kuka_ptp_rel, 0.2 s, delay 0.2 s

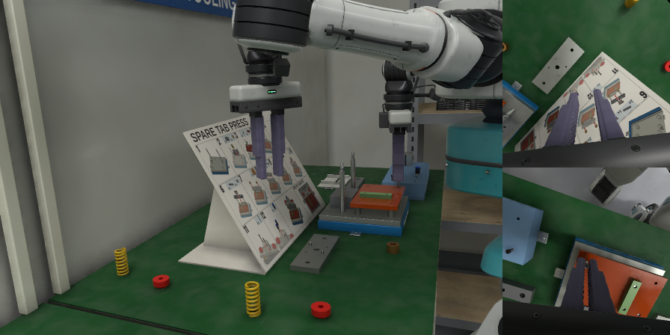R joints 99 21 -104 122 -89 77 -115, 317 -49 93, 1 -1 -100, -57 82 -1, 7. L joints 128 75 -121 122 101 -90 30, 361 340 178, 0 0 -100, 25 97 0, 26. Torso joints 337. Base. Camera -244 907 370, 74 -64 -22, -66 -75 -6

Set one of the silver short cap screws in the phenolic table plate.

R: PTP_REL {A1 -0.50, A2 0.26, A3 -0.52, A4 0.44, A5 -1.31, A6 -0.60, A7 0.42}
R: GRIP(0.0)
